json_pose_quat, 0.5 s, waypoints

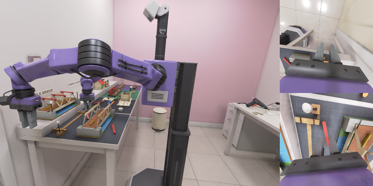R 548 -19 63, -1 0 -100, -94 -35 1, 21. L 560 420 162, 0 0 -100, 100 5 0, 21. Base. Camera 47 855 449, 13 -96 -25, -99 -14 5
{"right": {"position": [0.548, -0.019, 0.063], "rotation": [0.003, 0.822, -0.569, -0.002], "gripper": 0.021}, "left": {"position": [0.560, 0.420, 0.162], "rotation": [0.000, 0.690, 0.724, 0.000], "gripper": 0.021}, "base": [0.000, 0.000, 0.000]}

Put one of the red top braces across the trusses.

{"right": {"position": [0.547, -0.017, 0.015], "rotation": [0.002, 0.821, -0.570, 0.002]}}
